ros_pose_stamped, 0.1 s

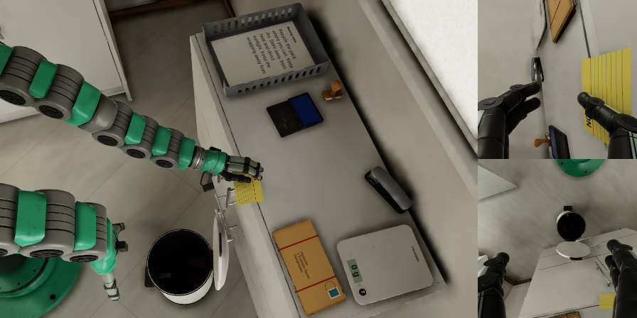R 647 -186 1004, 0 0 -100, -10 99 0, 126, tips 0 -75 146, 12 74 147, -12 74 147. L 958 67 885, 92 -14 -37, -37 6 -93, 49, tips 0 36 145, 12 -31 147, -12 -30 147. Camera 867 -362 1943, 5 41 -91, 100 0 5
right_pose: {position: {x: 0.6468, y: -0.1857, z: 1.0037}, orientation: {x: 0.052, y: -0.999, z: 0.000, w: 0.000}}
right_gripper: {position: 0.1261}
right_thumb: {thumb_x: 0.0000, thumb_y: -0.0749, thumb_z: 0.1456}
right_index: {index_x: 0.0115, index_y: 0.0736, index_z: 0.1467}
right_middle: {middle_x: -0.0115, middle_y: 0.0736, middle_z: 0.1467}
left_pose: {position: {x: 0.9577, y: 0.0674, z: 0.8848}, orientation: {x: -0.537, y: 0.631, z: -0.424, w: 0.366}}
left_gripper: {position: 0.0491}
left_thumb: {thumb_x: 0.0000, thumb_y: 0.0356, thumb_z: 0.1453}
left_index: {index_x: 0.0115, index_y: -0.0307, index_z: 0.1468}
left_middle: {middle_x: -0.0115, middle_y: -0.0305, middle_z: 0.1466}

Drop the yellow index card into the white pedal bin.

right_pose: {position: {x: 0.6469, y: -0.1855, z: 1.0037}, orientation: {x: 0.052, y: -0.999, z: 0.000, w: 0.000}}
left_pose: {position: {x: 0.9355, y: 0.0601, z: 0.8809}, orientation: {x: -0.537, y: 0.627, z: -0.429, w: 0.366}}
left_gripper: {position: 0.0285}
left_thumb: {thumb_x: 0.0000, thumb_y: 0.0236, thumb_z: 0.1453}
left_index: {index_x: 0.0115, index_y: -0.0197, index_z: 0.1468}
left_middle: {middle_x: -0.0115, middle_y: -0.0204, middle_z: 0.1466}
